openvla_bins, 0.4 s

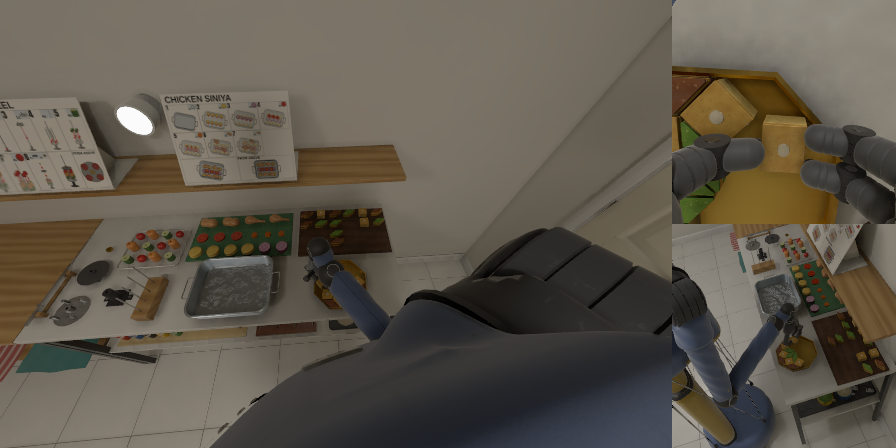R -60 246 968, 0 62 78, -71 -56 44, 28, tips 0 -26 158, 15 24 159, -15 24 160. Base. Head -29 52. Camera 949, 0 -62 -78

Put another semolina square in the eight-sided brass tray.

128 128 127 128 128 128 42 128 125 131 128 130 129 128 130 129 128 128 128 128 128
